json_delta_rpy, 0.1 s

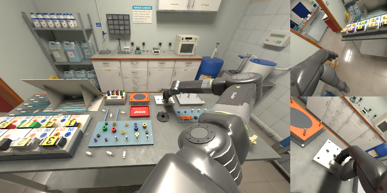R 337 -649 45, 0 0 -100, 74 -68 0, 19, tips 15 29 124, 24 63 125, 6 63 125, -10 40 66, -22 39 60. L 259 522 423, 0 0 -100, -100 0 0, 96, tips 15 12 123, 21 -106 124, 4 -106 125, -13 -107 122, -28 -104 102. Base. Head -48 38. Camera 57 -65 575, 52 -59 -62, -74 -67 1

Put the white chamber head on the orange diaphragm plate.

{"right": {"grip": 0.13, "index": {"index_x": 0.0, "index_y": -1.8, "index_z": 0.0}, "middle": {"middle_x": 0.0, "middle_y": -1.8, "middle_z": 0.0}}}
